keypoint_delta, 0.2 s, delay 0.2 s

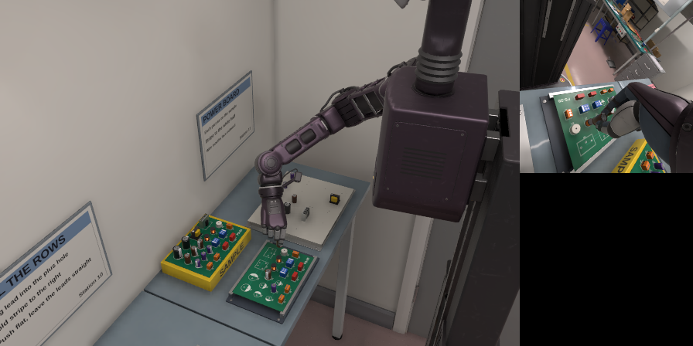R 25 901 950, 0 100 0, 12 0 -99, 4, tips 12 27 104, 13 51 105, 6 38 52, -8 36 47, -18 35 43. Base. Camera 1792, -2 59 81, 100 3 0

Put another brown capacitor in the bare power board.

R458509414494501493507501507t501512496i502489496m500500500r500499501l500500500
